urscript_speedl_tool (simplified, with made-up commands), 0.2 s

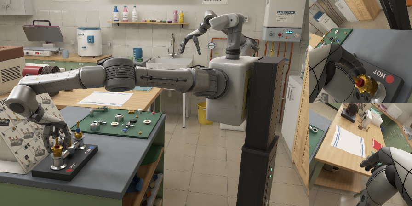R 231 226 1919, 0 100 0, -86 0 52, 104, tips 9 -10 133, 25 112 135, 7 113 135, -11 113 131. L -360 487 1042, 0 100 0, -65 1 -76, 41, tips 14 -21 134, 27 -77 136, 7 -79 136, -12 -46 61. Base. Camera 1464, 0 28 96, 100 -2 0

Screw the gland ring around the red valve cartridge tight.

right: speedl(in_tool([0.002, 0.000, -0.001, 0.00, 0.00, 0.00]), a=5)
right: rq_move(0)
right: set_thumb([0.000, 0.000, 0.000])
right: set_index([0.000, 0.000, 0.000])
right: set_middle([0.000, 0.000, 0.000])
right: set_ring([0.000, 0.000, 0.000])
left: speedl(in_tool([0.000, 0.002, 0.001, 0.00, 0.00, -0.04]), a=5)
left: rq_move(139)
left: set_thumb([0.000, 0.000, 0.000])
left: set_index([-0.002, -0.010, -0.002])
left: set_middle([0.000, -0.006, -0.002])
left: set_ring([0.003, 0.001, 0.019])
set_base([0.000, 0.000, 0.00])
